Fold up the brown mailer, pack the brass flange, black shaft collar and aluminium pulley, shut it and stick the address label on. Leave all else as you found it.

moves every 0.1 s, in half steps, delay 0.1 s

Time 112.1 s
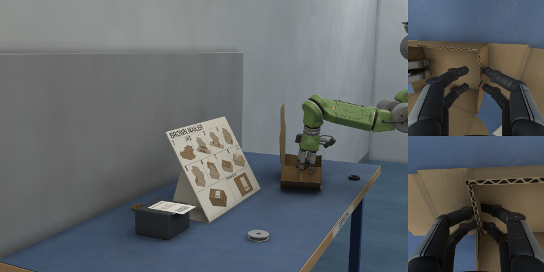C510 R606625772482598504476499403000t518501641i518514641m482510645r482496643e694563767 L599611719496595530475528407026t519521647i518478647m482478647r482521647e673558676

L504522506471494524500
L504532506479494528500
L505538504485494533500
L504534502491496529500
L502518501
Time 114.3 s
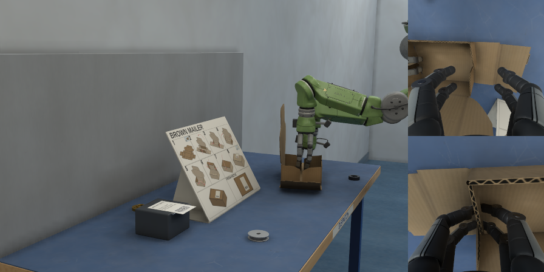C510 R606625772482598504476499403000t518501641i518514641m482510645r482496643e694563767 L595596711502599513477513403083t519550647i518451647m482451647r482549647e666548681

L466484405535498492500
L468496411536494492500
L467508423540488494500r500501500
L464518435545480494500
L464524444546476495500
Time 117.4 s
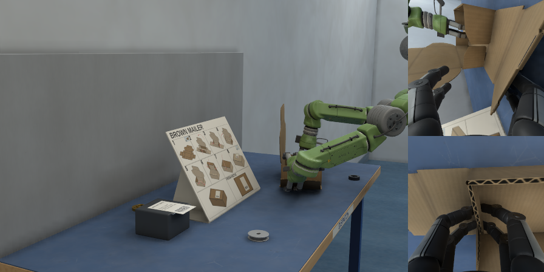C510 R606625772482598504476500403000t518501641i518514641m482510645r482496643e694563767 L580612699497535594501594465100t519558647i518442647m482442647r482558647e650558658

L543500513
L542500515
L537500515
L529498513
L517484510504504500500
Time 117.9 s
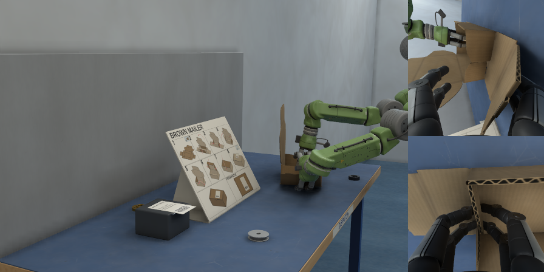C510 R606625772482598504476499403000t518501641i518514641m482510645r482496643e694563767 L591612702496535594501594465101t519559647i518442647m482442647r482558647e663562661

L508470510507506499500
L504460515512508499500
L506458520513512500500t500498500
L506462525513514500500t500497500
L505470528512516499500t500496500
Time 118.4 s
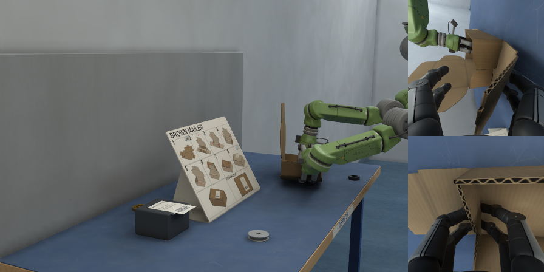C510 R606625772481598504476499403000t518500641i518514641m482510645r482495643e694563767 L595604706502528596499596472102t518560646i518442647m482442647r482558647e664560662

L503480528510516498500
L504486526507514499500
L504490524504510500500t500496501
L503492521504508500500r500499500
L503494521505508498500t500496501
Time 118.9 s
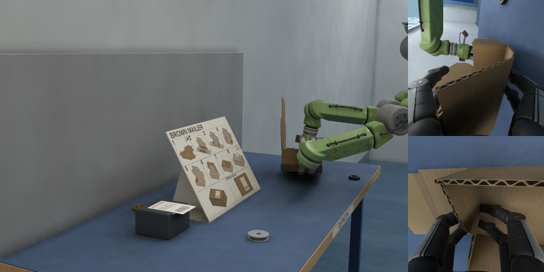C510 R606624772481598504476499403000t518500642i518513640m482509645r482495643e694563767 L596598712515521597496598479101t518559646i518442647m482442647r482559647e658558663

L503498521505508498500t500495501
L503500521505506498500t500493501r500496500
Rr500510495 L502498521505506498500
Rr500512494 Lt500491502r500494501
Lt500491502i500499499r500493501
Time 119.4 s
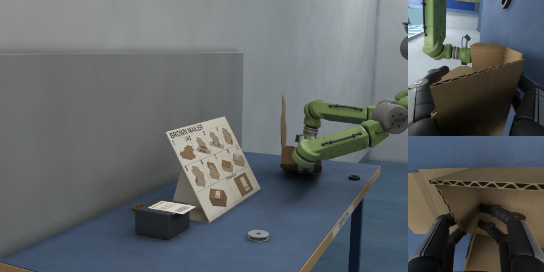C510 R606624772481598504476499403000t518499642i518512640m482509645r482494644e694563767 L597597715521519596495598481103t518561646i518442647m482442647r482562645e654556664

Lt500490502r500493502
Lr500492502
Lt500490502r500492502
Lr500492502
Lt500490501
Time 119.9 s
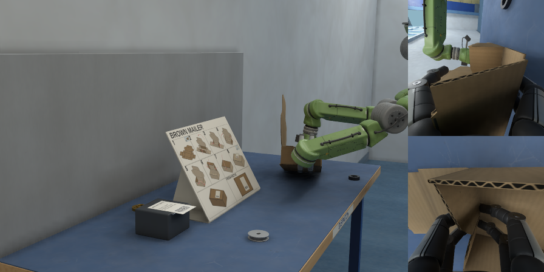C510 R606624772481598504476499403000t518499642i518512640m482509645r482494644e694563767 L597597715522519596495598481102t518559647i518441646m482442647r482560646e654556664

Lr500492501
hold
Lr500493501
hold
L502502510i500500501
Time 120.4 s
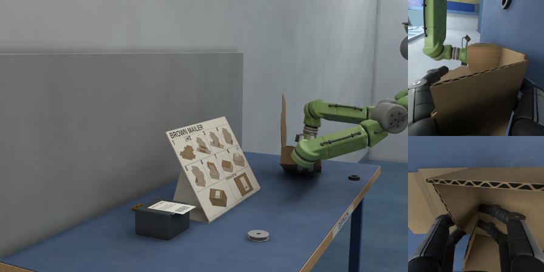C510 R606624772481598503476499403000t518499642i518512640m482509645r482494644e694563767 L597597715522519596495598482100t518557647i518441646m482442647r482557646e654556664

L500506504501500498500t501493501
L498510495i500501501
L496512489500500500500r500495501
L496514485497500501500t500495500i500501500
L494516480496500500500r500496501
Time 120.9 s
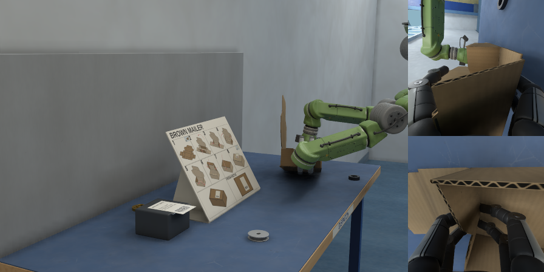C510 R606624772481598503476499403000t518499642i518513640m482509645r482494644e694563767 L597599713522520595495598480098t519556647i518442647m482442647r482556647e653556664

L495520478494498499500r500497501
L495522478493496501500t500498500r500499500
Rr500508496 L494522480493494501500t500499500
Rr500512494 L493522477490492502500t500501500r500501500
L492524474490490502500t500501500r500503500
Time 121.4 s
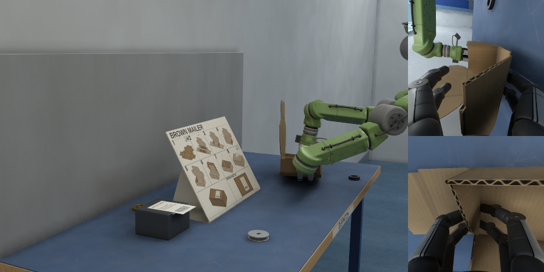C510 R606624772481598504476499403000t518500641i518513641m482509645r482494643e694563767 L595605707518526595495597474096t519554647i518442647m482442647r482554648e653557661

L486522472491488500500t500502499r500503499
Rr500512493 L482520472489488499500t500501500r500503499
L478516470488488501500t500501500
L476510467488486501500
L473506463488486501500t500501500
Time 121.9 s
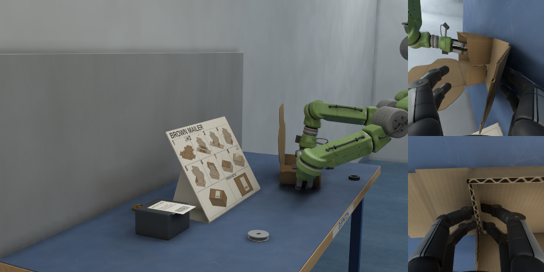C510 R606625772481598504476500403000t518501641i518514641m482509645r482495643e694563767 L590610699507535593497594465099t519558647i518442647m482442647r482558647e654559659

L472504465488486501500
L479502477t500501500
L493500492
hold
hold
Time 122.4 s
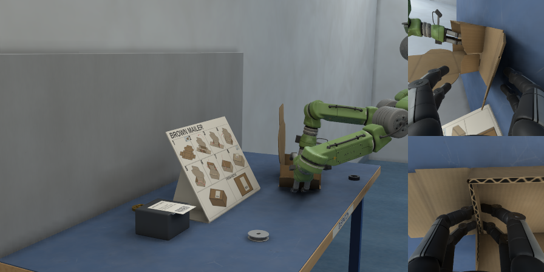C510 R606625772481598504476500403000t518501641i518514641m482509645r482495643e694563767 L585611692500540591499591460100t519559647i518442647m482442647r482558647e653559656

hold
hold
L500500500
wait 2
L489502499512506499500
L478502501523510497500
L475500502523510497500
L484500506516508499500
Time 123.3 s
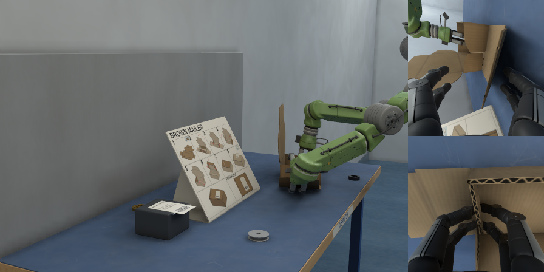C510 R606625772481598504476500403000t518501641i518514641m482509645r482495643e694563767 L582611692505530595499595470100t519559647i518442647m482442647r482558647e645556654

L490502508511506501500
L494500513508504501500
L500496520504504500500e494504508
L506496525e519522517
L514490522501504498500e527526517
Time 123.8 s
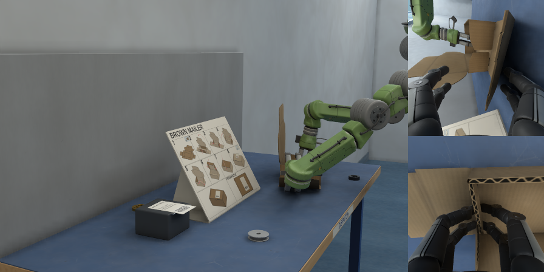C510 R606625772481598504476500403000t518501641i518514641m482509645r482495643e694563767 L581611696510521597498598479100t519559647i518442647m482442647r482558647e633551651

L521482516502506501500
L527482512t500499500
L532482512503502499500
L533484515t500498500
L533488519503502499500
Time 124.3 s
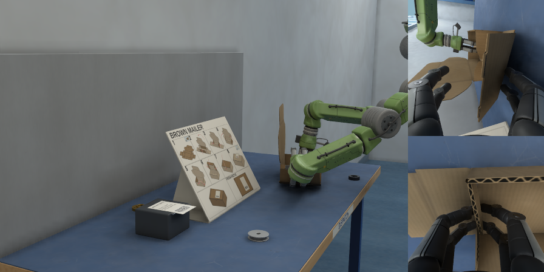C510 R606625772482598504476500403000t518501641i518514641m482509645r482495643e694562767 L587606699513520597497598480102t518560646i518442647m482442647r482558647e644559656

L531492523503506499500
L524492524503506499500t500497501
L513496515
Lt500497500r500499500
Lt500497500
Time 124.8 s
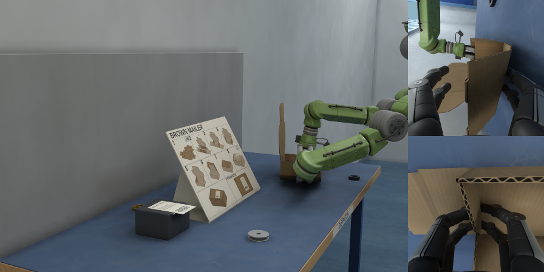C510 R606625772481598504476499403000t518500641i518514641m482509645r482495643e694562767 L593604704516520597496598480101t518559647i518442647m482442647r482559646e652562659

Lt500497500e487484499
hold
L501498503500502500500
hold
hold
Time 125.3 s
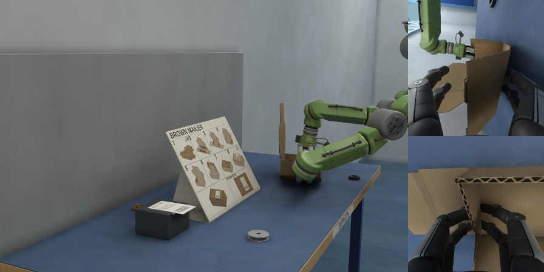C510 R606625772481598504476499403000t518500641i518514641m482509645r482495643e694562767 L593604704517520597496598481100t518558646i518442647m482442647r482558646e651561659

R505530498 Lt501497501
R505534498
R505536498
R505540498
hold
Lt500497500
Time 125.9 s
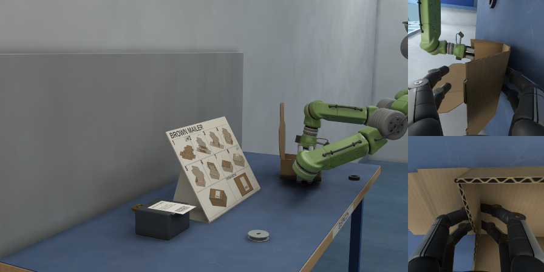C510 R606625772481598504476499403000t518500641i518514641m482509645r482495643e694562767 L593604704517520597496598481100t519558647i518442647m482442647r482558646e651561659

hold
hold
R506540496510504498500
R505538494519504498500
R505538494522504495500
R505538494522506495500
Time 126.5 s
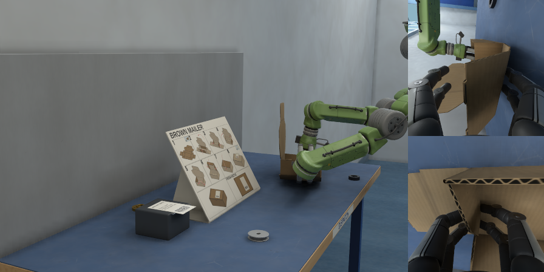C510 R606625772483598512475508404000t518500641i518513640m482509645r482494643e693562766 L593604704517520597496598481100t519558647i518442647m482442647r482558646e651561659

R504538495522506495500
R506538496522504495500
R506538496521504497500r500508497
R505538498520504496500r500511495
R506536501514504498500r500512494 Lt499497500
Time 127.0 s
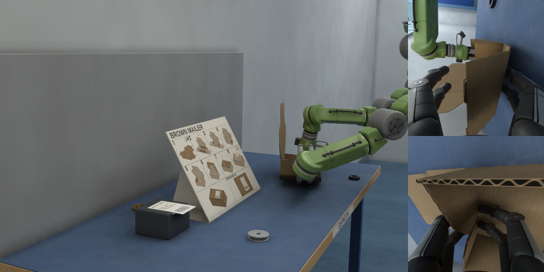C510 R605625771489594532472528408000t518497643i518510639m482508644r482493644e688561762 L593604703517519597496598481100t519558647i518442647m482442647r482558646e651561659

hold
hold
L499500508t500497501
L500500513501502498500
L501502516503502499500
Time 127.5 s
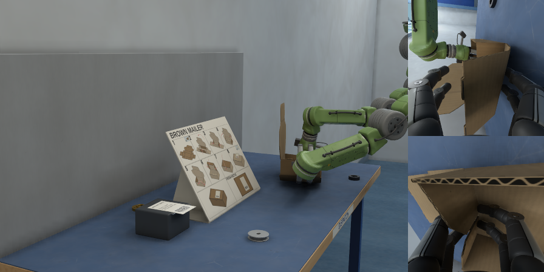C510 R605625770490593535471531409000t518497643i518509639m482508644r482492644e687561761 L593604704517519597496598481100t518559646i518442647m482442647r482558646e651561659

L502502519503502499500
hold
hold
Lt501497500
hold
L499500506
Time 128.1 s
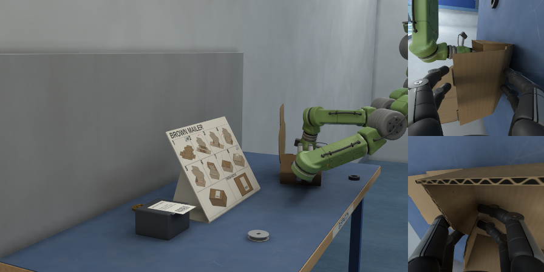C510 R605625770490593536471532410000t518497643i518510639m482508644r482493644e687561761 L594604706519518597496598482099t518557647i518442647m482442647r482558646e650561660

L502494514
L504486524500502500500t500498500
L506482531500504500500t500499500
R508534506497500501500 L506484536501506498500
R509534509488498503500 L508488536501506498500
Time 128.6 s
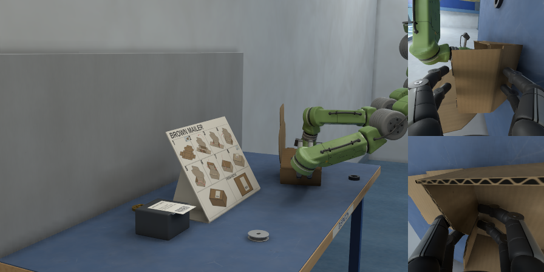C510 R605625770490593536471532410000t518497643i518510639m482508644r482493644e687561761 L595601711521518596496598482099t519557646i518442647m482442647r482558646e652561662

R508534510478496505500e529520518 L508492536
R508534510473496507500e533526519 L504496524502502501500t500499501e500496509
R508532510472494509500e531522519 Lt500500501
R509532509473494507500e530516516
R507532508475496506500e525514513 L498502504501500498500
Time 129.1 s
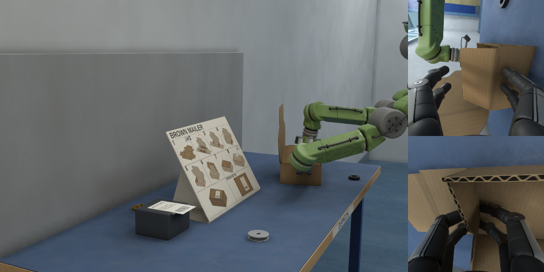C510 R605625771484598514475510404000t518499641i518513641m482508644r482494643e691563765 L597599716523518596495598483099t519558647i518442647m482442647r482559646e653560665

R506532505485498504500e518512508
Re512510503 L499500502t499500500
R507532499497500501500
hold
Lt500500499
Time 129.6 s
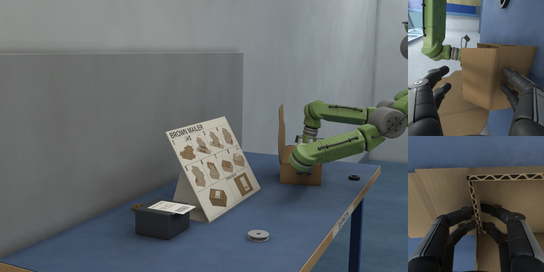C510 R606625772481598504476499403000t518500641i518514641m482508644r482494643e694563767 L597599716524518596496598483100t518558647i518442647m482442647r482559646e653560665

Lt500497499i500502499m500501499r500496500
L500502504497500501500t500492500i500507500m500507500r500491501
L500502504493500501500t500488500i500511499m500511499r500487500
L500504504490500502500i500512500m500512500r500487500
L500504504492500503500t500493500i500512500m500512500r500488500
L499504506492500503500t500496500i500513500m500512500r500487500
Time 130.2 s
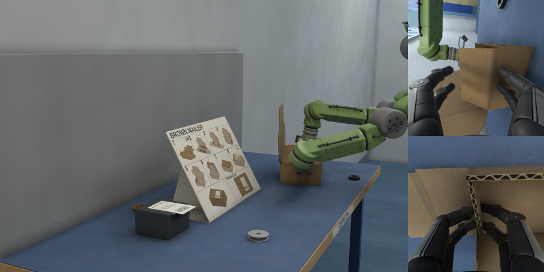C510 R606625772481598504476499403000t518500641i518514641m482508644r482494643e694564767 L597600716523522595495597478080t518548647i518452646m482452646r482550646e654561665

L499506506492500503500t500496500i500512500m500512500r500487500
L499506506492500503500t500495500i500512500m500512500r500488500
L501506507490500502500t500493500i500512500m500512500r500488500
L501506507490500502500t500489500i500512500m500512500r500488500
L501506507492500503500t500488500i500506500m500510500r500488500
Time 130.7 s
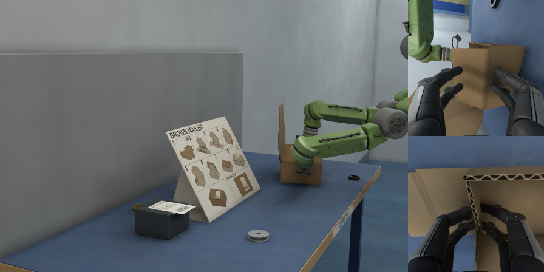C510 R606625772481598504476499403000t518500641i518514641m482508644r482494643e694563767 L597601717522531592492595470056t518540647i518469647m482468647r482538646e656561666

L499506506492500503500t500488500i500505500m500505500r500488500
L499506506492502503500t500488500i500503500m500504500r500488500
L501506507492502503500t500492498i500515496m500514496r500487497
L501506507490500502500t500483494i500528489m500527489r500474491
L501508507488500503500t500478490i500535483m500534483r500465484
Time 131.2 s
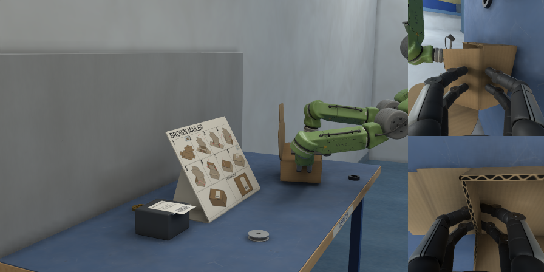C510 R606625772481598504476499403000t518500641i518514641m482508644r482494643e694563767 L597603717521540589489592462028t518523646i518479646m482480646r482526646e658561667

L500506509488500503500t500483494i500522490m500521490r500472489
L502508510488500503500t500510505i500479508m500480508r500511506
L502508510489500504500i500478509
L502506510
Li500482506m500487504r500510504
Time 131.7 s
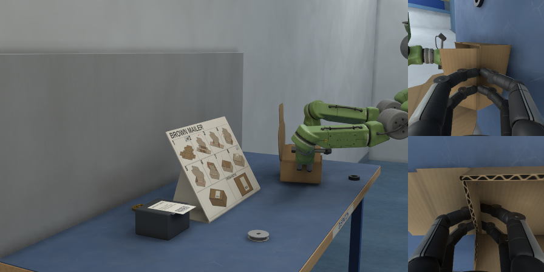C510 R606625772481598504476500403000t518500641i518514641m482508644r482494643e694563767 L597605717519551584486586451009t518517645i518492642m482490643r482514643e661562668

R498502504 L498500504500500500500i500489503m500496501r500506503
L498502504i500492501r500506503
Li500495501r500507503
Li500499500
Rt500511494 Li500501500r500508503
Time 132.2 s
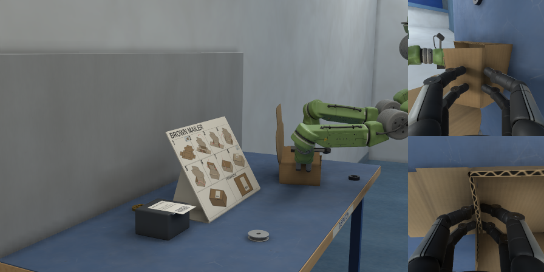C510 R605624773482598504476499403000t518499642i518513642m482508645r482494643e694563767 L596604717518551584486586451032t518521647i518473648m482479646r482519646e661562668

Li500502500r500508503
R504508500 L505504502i500505499r500508502
R509522495t500511493 L509506504504502495500i500505499r500509502
R515536491502500501500 L513510506507502494500
R515536491 L513512506500502496500
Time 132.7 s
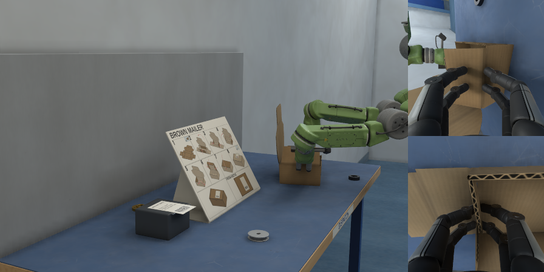C510 R605624773481598505476500403000t518500642i518513642m482508645r482494643e694563767 L596604717519549585486587453028t518522647i518477647m482479646r482520646e661562668

R515536491 L510514507491502500500r500509503
L507514510486502502500i500501500
L507516510486500502500
L507516510486500502500i500502500r500513505
L507516510484502501500r500515505
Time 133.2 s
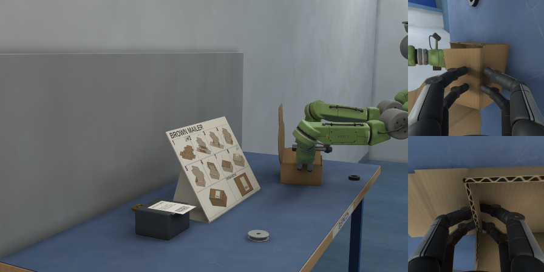C510 R606625772480598505477500403000t518499641i518513641m482508645r482494643e695564767 L597605717517557580484582445028t518521647i518477647m482479646r482516644e662562669

L507516510484502501500r500517506
L507518508484500501500i500503499r500520506
L506520507482500501500r500522506
L506520507482502501500i500504499r500524507
L506520505485502500500r500527507
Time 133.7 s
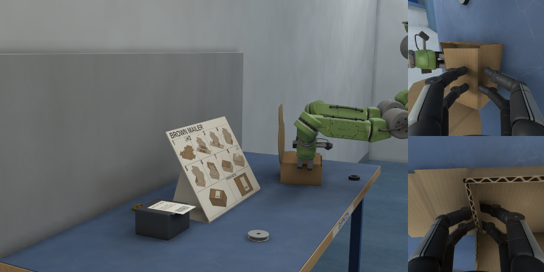C510 R606625772480598505476500403000t517499641i518513641m482508645r482494643e694564767 L597606717514570571481572433029t518521647i518477647m482479646r482512643e665562670

R511536494 L506522505485500500500i500505499r500529507
L507522508476500504500r500531507
L508524510466500507500r500534507
L508528512463500509500i500505499r500536507
L509532513463498509500i500505499r500538507
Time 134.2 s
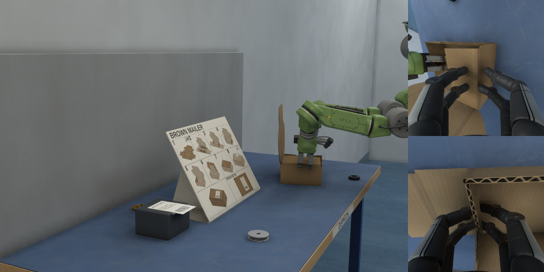C510 R606625772480598505476500403000t517499641i518513641m482508645r482494643e694564767 L597606718508584554477554419028t518521647i518478647m482479646r482512643e667562673

L510536511465498510500i500505499r500539507
L508542510466498511500r500540506
L509548509466498511500r500540506
L509554509467496514500r500541506
L508562506470496517500i500500501
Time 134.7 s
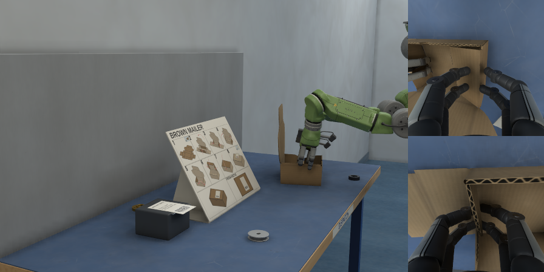C510 R606625772480598505476500403000t517499641i518513641m482508645r482494643e694564767 L598607720490596526473523406023t518521647i518482645m482479646r482515642e673563677

L509572504474494519500i500499501
L508586501480494520500i500498501
L508594497487496518500r500537510
R491506500501500498500 L491506500501500498500r500535512
L489502499502502486500r500533513
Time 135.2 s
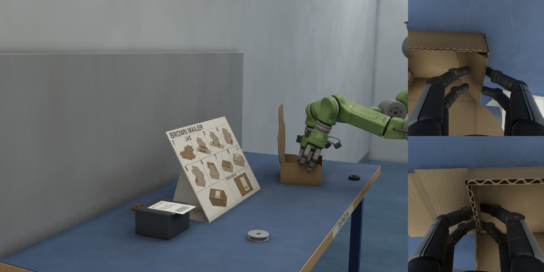C510 R606625772480598505476500403000t517500641i518513642m482508645r482494643e694564767 L598610721463593509476500403027t518523647i518479647m482479646r482520639e684568677

L482504501502500495500t501498500i500501500r500501503
Li500501500r500477498
Lt501497499r500474497
L506500501t500497499r500482497
Lr500491498
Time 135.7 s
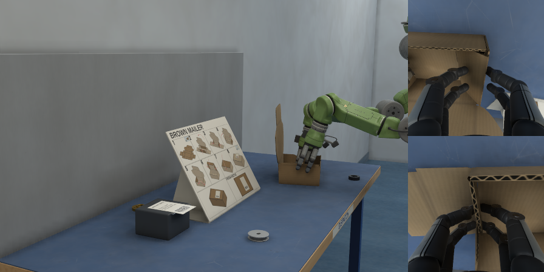C510 R605624772480598505476500403000t518500642i518514642m482508645r482494643e694564767 L597610721469594510476503403029t519523647i518478647m482479646r482527648e682567677

hold
Lt500496499
R503512499
R503516499
R503520499 Lr500498499
R503522499 Li500502499
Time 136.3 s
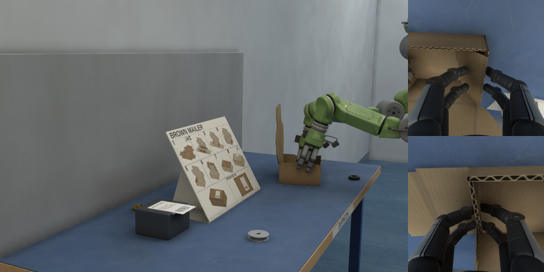C510 R605624772480598505476500403000t518500642i518514642m482508645r482494643e694563767 L597610721469594511476503403028t519522647i518478647m482479646r482523647e682567677

Li500503499r500497499
Lt499496499
hold
Lt499495498r500497500
L500502500
R503522499 L503506499i500504499
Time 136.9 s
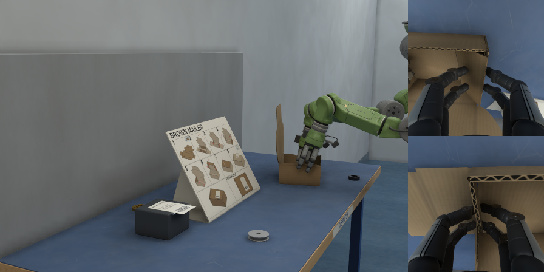C510 R605625772480598505477500403000t518500642i518514642m482508645r482494643e694563767 L597610721469594511476503403028t518522647i518478647m482479646r482522647e682567678

L504510500499502497500
L505512498
L505514498499500497500t501496499
L507516499
L504516500498500499500
